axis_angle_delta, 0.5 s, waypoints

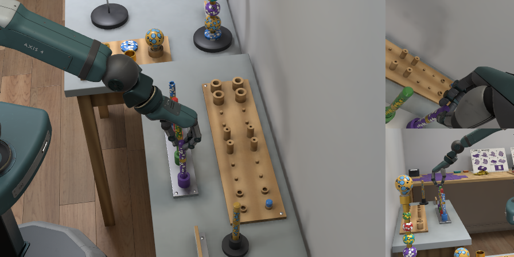R 530 78 148, 0 0 -100, 99 13 0, 7, tips 15 36 124, 24 58 125, 6 58 126. Base. Camera 835 -831 1210, -20 65 -73, 96 27 -2

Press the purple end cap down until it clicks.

position: 0.0 0.0 -0.1; rotation: -0.78 -0.02 -0.63 0.1; gripper: 1.6; thumb: 0.0 -0.4 0.0; index: 0.0 0.4 0.0; middle: 0.0 0.4 0.0
base: 0.0 0.0 0.0
